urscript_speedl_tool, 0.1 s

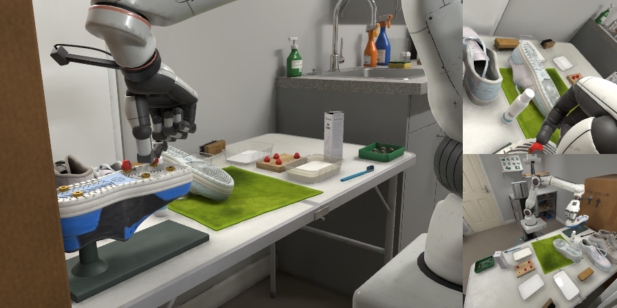R -146 214 810, 1 100 4, 21 -4 98, 2, tips 24 49 155, 26 82 157, 9 63 92, -14 60 82, -31 58 74. Base. Camera 1072, -1 24 97, 100 3 0

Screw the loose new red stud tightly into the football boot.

speedl(in_tool([0.004, 0.004, -0.019, 0.00, 0.04, -0.87]), a=5)
rq_move(249)
set_thumb([-0.001, -0.016, 0.005])
set_index([-0.002, 0.020, 0.005])
set_middle([0.000, 0.000, 0.000])
set_ring([0.000, 0.000, 0.000])
set_little([0.000, 0.000, 0.000])
set_base([0.000, 0.000, 0.00])
